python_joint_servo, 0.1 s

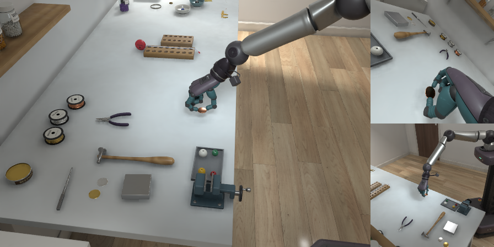R joints 11 85 47 60 -27 25 -48, 680 219 36, 0 0 -100, 50 87 1, 18, tips 17 20 107, 18 62 108, 6 45 64, -10 42 57, -22 41 52. Torso joints 768. Camera -26 826 748, 61 -47 -64, -61 -79 0
arm.servo_j([0.196, 1.478, 0.815, 1.053, -0.476, 0.438, -0.845])
arm.gripper.move(0.018)
arm.move_thumb(0.017, 0.020, 0.107)
arm.move_index(0.018, 0.062, 0.108)
arm.move_middle(0.006, 0.045, 0.064)
arm.move_ring(-0.010, 0.042, 0.057)
arm.move_little(-0.022, 0.041, 0.052)
torso.move(0.768)

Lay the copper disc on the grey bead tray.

arm.servo_j([0.165, 1.359, 0.745, 1.229, -0.467, 0.342, -0.723])
arm.gripper.move(0.002)
arm.move_thumb(0.016, 0.022, 0.106)
arm.move_index(0.018, 0.057, 0.106)
arm.move_ring(-0.010, 0.041, 0.058)
